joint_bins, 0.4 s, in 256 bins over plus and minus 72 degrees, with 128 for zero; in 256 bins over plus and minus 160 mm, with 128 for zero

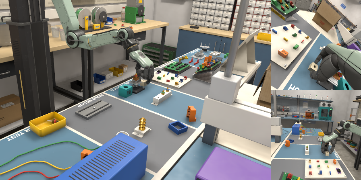R joints 8 17 92 -4 -73 7, 688 -79 912, 0 0 -100, 97 -26 0, 20, tips 19 29 149, 20 83 150, 8 53 89, -13 49 80. Torso joints 728. Camera 1037 -1266 1412, -29 86 -41, 94 34 6

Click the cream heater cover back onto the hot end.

128 128 126 128 130 128 0 129 140 125 130 115 125 128 128 124 128 128 124 128
